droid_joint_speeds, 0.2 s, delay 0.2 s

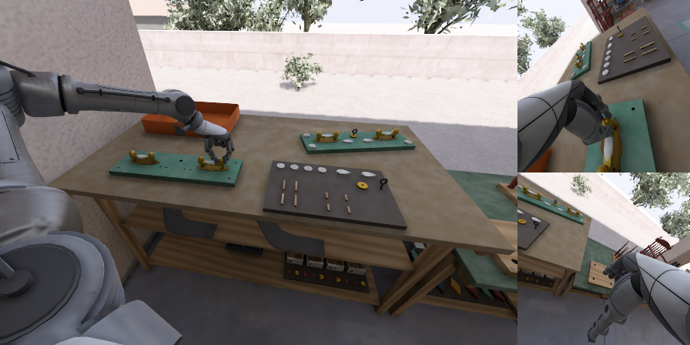R joints 15 136 -14 127 109 -36 36, 501 -451 254, 0 0 -100, 100 0 0, 104, tips 9 -10 133, 25 112 135, 7 113 135, -11 113 131. L joints 84 97 -94 110 115 -38 -23, 581 453 65, 0 1 -100, -74 67 1, 12, tips 16 -36 134, 26 -63 135, 7 -64 135, -11 -47 60. Torso joints 572. Base. Head 29 39. Camera 128 42 483, 68 38 -63, 49 -87 0

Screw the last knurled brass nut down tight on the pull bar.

[0.01, 0.00, -0.01, 0.00, 0.00, 0.00, 0.00, 0.00, 0.000, 0.000, 0.000, 0.000, 0.000, 0.000, 0.000, 0.000, 0.000, 0.000, 0.000, 0.000, -0.17, -0.55, 0.43, -0.92, 0.46, -1.54, -1.93, 1.00, 0.000, 0.000, 0.000, 0.000, 0.000, 0.000, 0.000, 0.000, 0.000, 0.000, 0.000, 0.000, 0.000, 0.000, 0.000, 0.00, 0.00, 0.00]
